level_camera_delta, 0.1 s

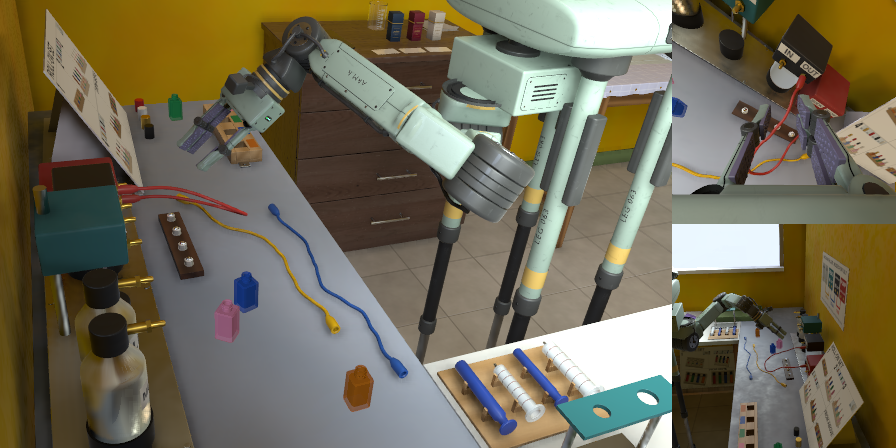R -182 473 955, -68 70 -24, -66 -42 63, 33. Base. Camera 674, 5 53 85, 100 -9 0

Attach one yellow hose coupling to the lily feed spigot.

R555506468512476500500
